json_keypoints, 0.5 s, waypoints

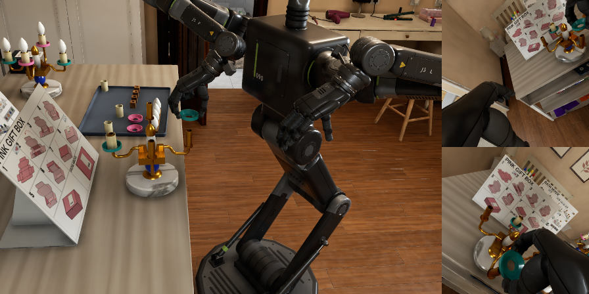R 324 -30 1097, 3 -2 -100, 92 -39 3, 49, tips 15 14 124, 24 78 125, 6 79 125, -10 43 56, -22 42 51. L 236 341 1183, 1 0 -100, -94 33 -1, 96, tips 15 12 123, 21 -106 124, 4 -106 125, -13 -107 122, -28 -104 102. Base. Camera 857 911 1652, -48 -70 -52, -84 54 5
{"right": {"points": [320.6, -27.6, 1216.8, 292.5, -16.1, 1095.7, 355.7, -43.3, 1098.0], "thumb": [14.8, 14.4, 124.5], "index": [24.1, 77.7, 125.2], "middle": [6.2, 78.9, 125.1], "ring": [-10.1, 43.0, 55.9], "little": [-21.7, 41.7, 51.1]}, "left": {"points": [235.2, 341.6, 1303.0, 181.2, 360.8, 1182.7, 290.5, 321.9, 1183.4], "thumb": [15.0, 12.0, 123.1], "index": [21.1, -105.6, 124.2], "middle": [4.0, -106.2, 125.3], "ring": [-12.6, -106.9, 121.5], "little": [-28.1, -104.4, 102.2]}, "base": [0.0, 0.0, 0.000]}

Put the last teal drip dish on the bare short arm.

{"right": {"points": [321.4, -26.6, 1177.2, 297.2, -17.6, 1056.9, 347.0, -38.9, 1057.5], "thumb": [15.4, 26.3, 123.2], "index": [22.8, 71.9, 124.9], "middle": [6.2, 73.6, 124.2], "ring": [-10.4, 42.5, 56.0], "little": [-21.1, 41.2, 51.4]}, "left": {"points": [235.1, 341.5, 1303.0, 181.2, 360.9, 1182.7, 290.5, 322.1, 1183.3]}, "base": [0.0, -0.1, 0.000]}
